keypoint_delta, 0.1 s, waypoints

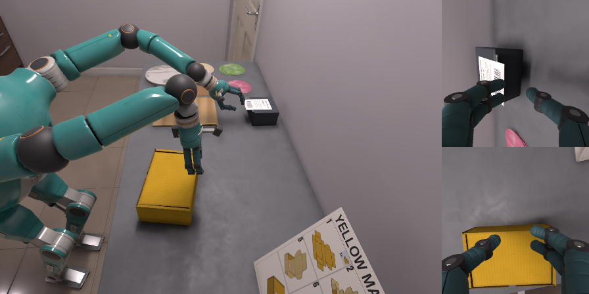R -23 561 512, 18 98 -2, -5 -1 -100, 41, tips 0 -30 145, 12 29 146, -12 29 146. L 121 659 951, 76 65 10, -64 76 -8, 29, tips 0 24 145, 12 -23 146, -12 -23 147. Base. Camera 1537, 5 69 72, 100 -8 0

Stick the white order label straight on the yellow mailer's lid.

R500500499501500505502500496t500500500i500500500m500500500 L516499504498503499504496500t500500500i500500500m500501499 B500500500
